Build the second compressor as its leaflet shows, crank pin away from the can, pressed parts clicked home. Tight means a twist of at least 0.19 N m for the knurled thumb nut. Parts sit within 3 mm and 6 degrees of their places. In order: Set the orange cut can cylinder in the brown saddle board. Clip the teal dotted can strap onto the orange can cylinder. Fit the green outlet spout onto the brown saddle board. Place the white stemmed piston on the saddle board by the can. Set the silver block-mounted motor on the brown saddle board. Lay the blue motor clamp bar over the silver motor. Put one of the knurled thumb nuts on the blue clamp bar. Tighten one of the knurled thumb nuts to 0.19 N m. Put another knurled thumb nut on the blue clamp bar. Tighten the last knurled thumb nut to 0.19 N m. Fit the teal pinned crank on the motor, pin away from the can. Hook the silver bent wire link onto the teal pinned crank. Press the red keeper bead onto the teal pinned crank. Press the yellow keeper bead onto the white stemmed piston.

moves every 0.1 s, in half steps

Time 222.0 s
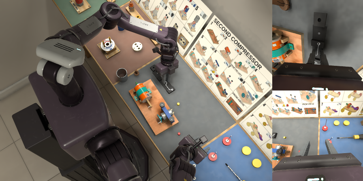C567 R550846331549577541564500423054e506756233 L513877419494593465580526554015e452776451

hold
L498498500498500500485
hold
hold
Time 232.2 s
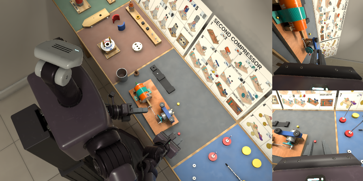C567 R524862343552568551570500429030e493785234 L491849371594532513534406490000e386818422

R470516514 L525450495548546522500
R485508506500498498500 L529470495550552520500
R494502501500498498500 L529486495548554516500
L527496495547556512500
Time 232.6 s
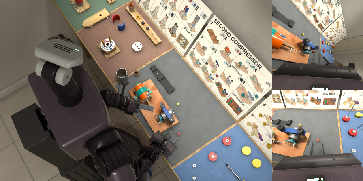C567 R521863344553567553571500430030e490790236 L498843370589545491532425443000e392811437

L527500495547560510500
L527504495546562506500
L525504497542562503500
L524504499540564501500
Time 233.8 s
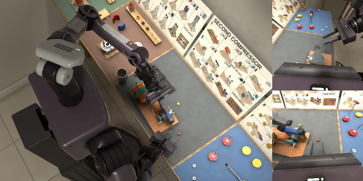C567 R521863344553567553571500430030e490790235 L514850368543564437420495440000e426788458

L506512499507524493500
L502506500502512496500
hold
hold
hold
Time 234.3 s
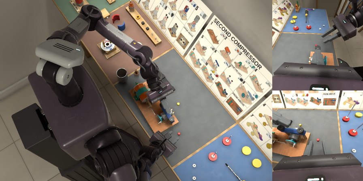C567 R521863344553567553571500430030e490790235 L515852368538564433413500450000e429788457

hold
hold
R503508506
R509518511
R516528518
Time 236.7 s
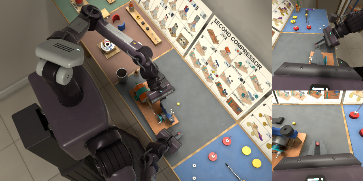C567 R528878351553567552570500429012e488801243 L515852368538564434413500450000e429788457

R498494500
R498484500
R498464500
R498444502
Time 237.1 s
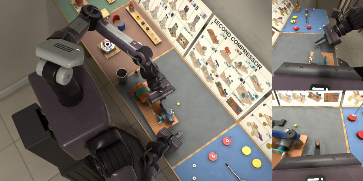C567 R528872351553567552570500429012e489800242 L515852368538564433413500450000e429788457

R498424502502500502500
R496414502505504505500
R494422501511512511500
R490438503520522519500
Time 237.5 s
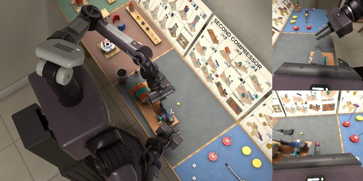C567 R528855352552567553565509425012e492791238 L515852368538564433413500450000e429788457

R483460506531534530500
R479482506538544539500
R475492507541550543500
R475498505543552546500
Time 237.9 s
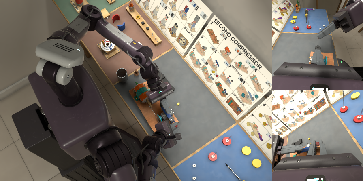C567 R523851353550567555528548417012e489791236 L515852368538564433413500450000e429788457

R475500505543552546500
R475498505543552547500
R473498507543552547500
R475500507543550547500
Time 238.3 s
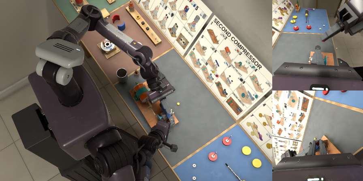C567 R518851354548566557474573437012e482795236 L515852368538564434413500450000e429788457

R475500505542550549500
R475498505540552549500
R475498507540552549500
R473498507540552551500
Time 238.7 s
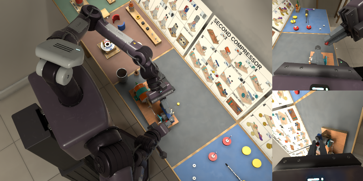C567 R514851355546566559433570474012e473797236 L515852368538564433413500450000e429788457

R473498505540550551500
R475498505540550551500
R475500505538550551500
R475500505538550553500
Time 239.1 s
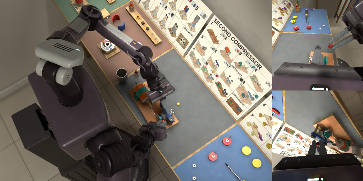C567 R508851357543565562410532529012e463799237 L515852368538564433413500450000e429788457

R475504505538550553500
R475514505538552553500
R475528505536552553500
R475538507536548553500
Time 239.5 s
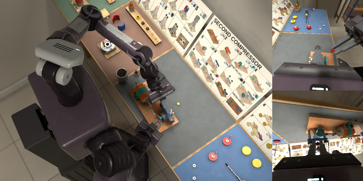C567 R503856358541565564426483565012e452800239 L515852368538564433413500450000e430788457

R477546505532544548500
R479548504527538544500
R486538502520528531500
R490524501514518520500
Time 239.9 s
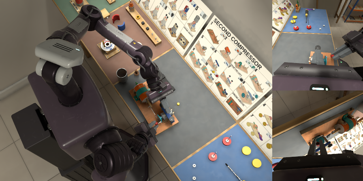C567 R499865359540564565454452575012e444802244 L515852368538564433413500450000e430788457

R494510499507508511500
hold
hold
hold
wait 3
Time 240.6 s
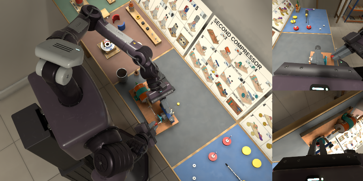C567 R499866359539564566457450575012e444802244 L515852368538564433413500450000e430788457

R498504500 L498504500
R500508500 L496512500
R502512500 L496520500
R502512502 L498526500
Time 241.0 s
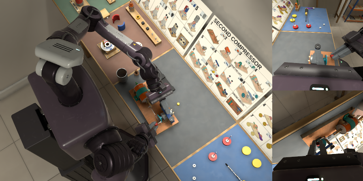C567 R499868359539564566457450575012e444803244 L515855369538564434413500450000e429789457

R502508502 L498530500
R502502502 L498532500
R500500500 L498528500
L494532501
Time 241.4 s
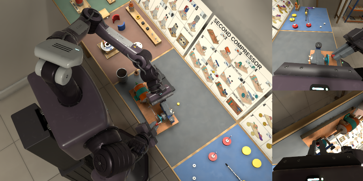C567 R500869360539564566457450575012e444804245 L516859368539562432413501450000e430791455

L492536503
L491540505505498507500
R502500500500502500500
hold
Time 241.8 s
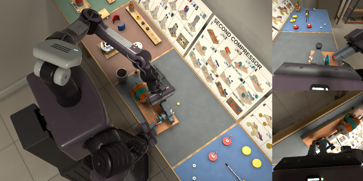C567 R499869360540564566457450575012e444804246 L516859368541561432413502450000e429791455

L487540505
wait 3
R504500500
R506500501
hold
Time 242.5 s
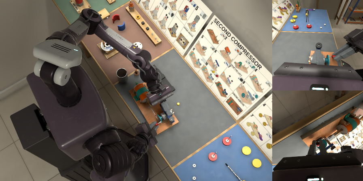C567 R500869360540564566457450575012e444804246 L516859368541561432413502450000e429791455

hold
hold
R504498500
R506498503
R510500503500498500500
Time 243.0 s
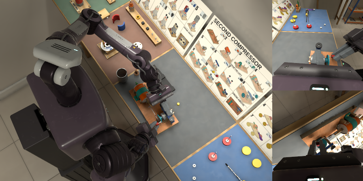C567 R500869360540564566457450575012e444804246 L516859368541561432413502450000e429791455

R511500505
R511500505
hold
R504498500
hold
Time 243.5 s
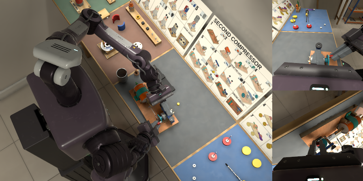C567 R502869361539564566456450575012e446805246 L516859368541561432413502450000e429791455

hold
R506500503 L487540505
R509500505
R515500508 L486540502
R521500511 L486540502
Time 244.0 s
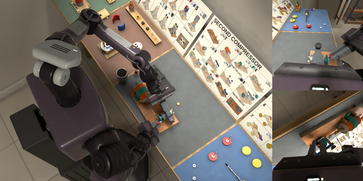C567 R502869361538565566456450575012e446806247 L515859367541561432413502450000e429791455

R523500511 L487540505
R523500513 L489540507
R519500510
hold
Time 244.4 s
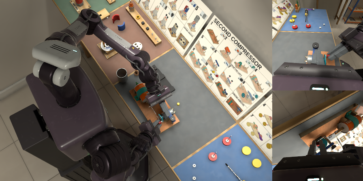C567 R503868361538565566457450575012e447807247 L515859367541561432413502450000e429792455

hold
R511500507
R507500505
R502500502 L493540507
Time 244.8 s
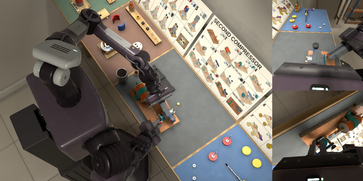C567 R503868362539565566456450575012e447807247 L515859367541561432413502450000e429792455

R498500498 L495540507
R495500495 L493540507
R493500495 L491540507
L489540507
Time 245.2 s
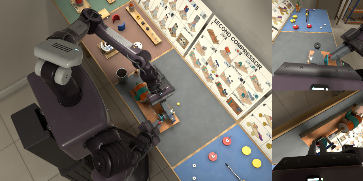C567 R503869361539564566457450575012e446806247 L516859368541561432413502450000e429791455

hold
hold
R498500500
R502500500
R504500500
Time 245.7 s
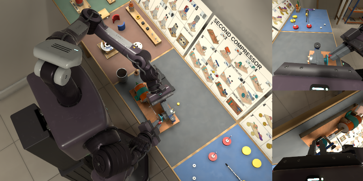C567 R503869361539564566457450575012e446806247 L516859368541561432413502450000e429791455

R502500500500500500511
R502500500 L489540505
hold
hold
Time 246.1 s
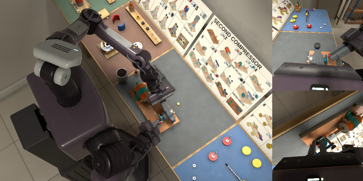C567 R503869361539564566457450575016e446806247 L516859368541561432413502450000e429791455

hold
hold
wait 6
R500496496 L489534505
R499490492500498500500 L489528505
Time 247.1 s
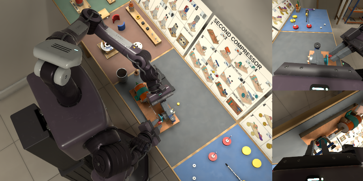C567 R503868361539564566457450575023e446806247 L516859368540561432413501450000e429791455

R496478485 L491514505
R491466479 L494498503
R487458474 L498478502
R487458474500498500500 L502458502502498500530
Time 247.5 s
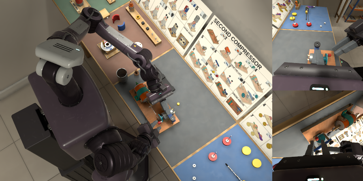C567 R502861357539564566456450574023e446800241 L515857369538564434414500450000e429790456

R486466480 L504452515502498500500
R490476487 L508456533
L515466556502500500500
R498498500 L520484571502502500500
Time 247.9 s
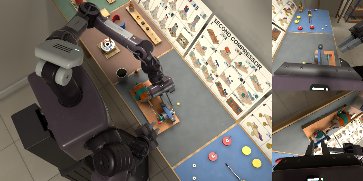C567 R500856354538564567455450574023e446795237 L517848374539565435414500449016e428784459

L519514577502502502500
L519538573502502502500
L515558558
L509564541502500500500
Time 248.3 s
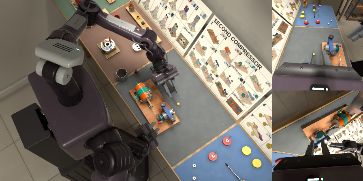C567 R500856354538564566455450574023e446795237 L522853391538566435414500450030e429783460

L505552525
L502534514502500500500
L499518508
hold
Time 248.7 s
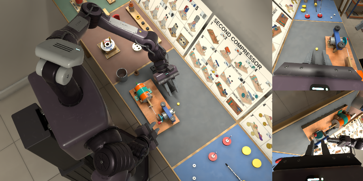C567 R500856354538564567455450574023e446795237 L523863396537567436413500450030e430785458

hold
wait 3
R496500498 L500498498
L500498496
hold
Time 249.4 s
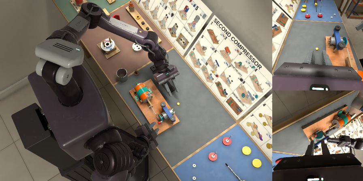C567 R500856354538564567455450574023e446795237 L523863396537567436413500450030e431785458

hold
hold
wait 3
L503508494
L508518487
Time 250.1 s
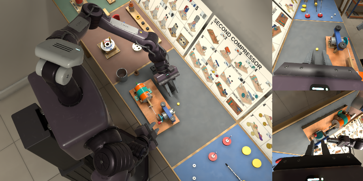C567 R500856354538564567455450574023e446795237 L524865395537567436413500450030e431786458

L513530475
L518538470
L516540472
L511536479
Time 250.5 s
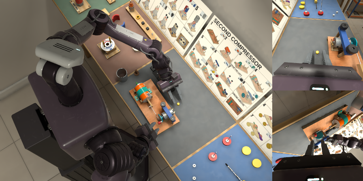C567 R500856354538564566455450574023e446795237 L528873390537567436413500450030e437790453

L506530485
L503522490
L503514494
L500508496
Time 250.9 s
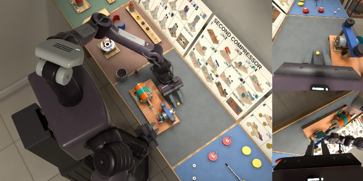C567 R500856354538564567455450574023e446795237 L529878388537567436413500450030e439793450

hold
L498500500
L498500500500500500470
hold
hold
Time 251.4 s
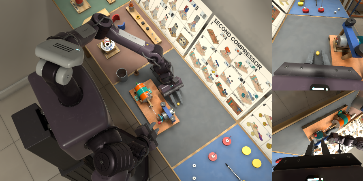C567 R500856354538564567455450574023e446795237 L529878387537567436413500450024e440793450

hold
hold
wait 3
L498492500
L496482500500500498500
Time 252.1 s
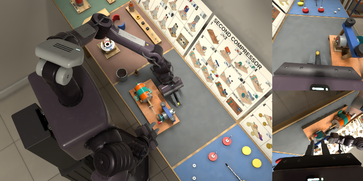C567 R500856354538564567455450574023e446795237 L529878387537567436413500450012e439793450

L494462499505502495500
R498500500498500498477 L490442497509504491500
R498498500495494493500 L482422496514506486500
R498496502489484489500 L474410495521510480500
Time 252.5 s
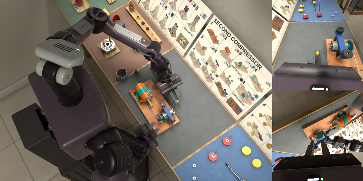C567 R500856354538565566453452574023e446795237 L527866387540569439412509453012e434788455

R496494503480472479500 L471408492527514475500
R496494503472460468500 L465416490533518474500
R498492504466448462500 L457440489542522471500
R498490504463442459500 L453464488550524466500
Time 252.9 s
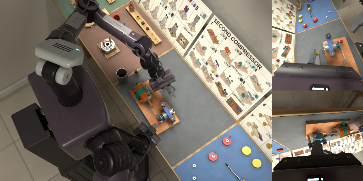C567 R499855355534570563424480562000e454796236 L519848385548574452412538471012e427779462

R498490504463438459500 L449484488557528465500
R497490506466438462500 L447494488558528469500
R498494504472448468500 L455500488553524476500e514482504
R496494503479458475500 L463500489544520483500e552444502
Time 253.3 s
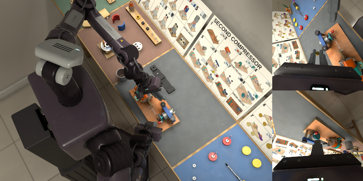C567 R499853356528577558404517523000e467798236 L508846383558577474422562511012e426775464

R498494502480460479500 L467500492540518487500e581414496
R498494502479452475500 L461504493546522487500e599410478
R496492503475440471500 L451510492558526487500e614434455
R495490505472434468500 L446526493566526490500e626480429
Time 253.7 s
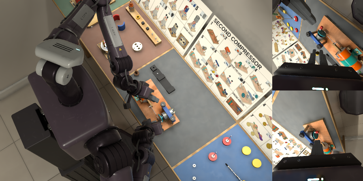C567 R499852357523581555407534488000e477799238 L501847381563577489432561541012e447758459

R496490503474430467500 L448546494563526494500e600546420
R496492503476428469500 L455562490555522497500e563606427
R493492505475428471500 L463574491545518497500e524626434
R493492507477426471500 L471566492532512500500e502610450
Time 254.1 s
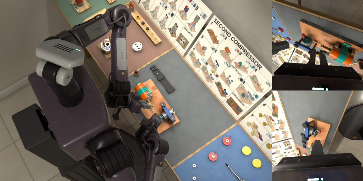C567 R499849358515587548445547431000e488806249 L491859379567573512448535578012e463774442

R493492507477424473500e588514571 L476548495522506501500e490578467
R493490509479424475500e611480568 L486526498512504501500e492542481
R495494509481424477500e612462560 L492512499e501514490
R496496514482422480500e600452558 Le502502498
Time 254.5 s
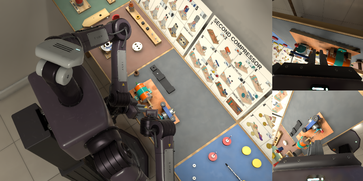C567 R498848359509591542496542409000e509804262 L488866379567572518451526583012e462785437

R496496518484422480500e586446559
R495498524486420480500e575444560
R497498528488420482500e567440561
R498498530490420485500e561436562
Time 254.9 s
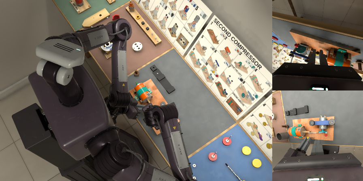C567 R498848364499595532562526426000e527791276 L488867379567572518451526583012e462785437

R498498530492420485500e553430559
R499498528494418487500e545424560
R499496528495418489500e539420559
R499496528497418490500e525438559
